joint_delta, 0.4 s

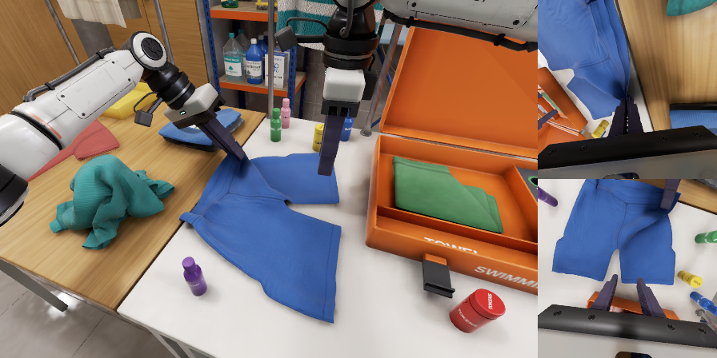R joints 112 29 -98 84 -71 95 -19, 501 -143 903, 0 1 -100, 95 -30 0, 44. L joints 84 13 -66 45 98 -84 -2, 625 26 834, 1 -55 -84, 53 71 -46, 3. Torso joints 201. Base. Head -5 42. Camera 153 -7 1177, 74 -7 -67, -9 -100 0

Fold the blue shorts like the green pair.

R482477497423482502430497 L500500500501499500501497 B500500500
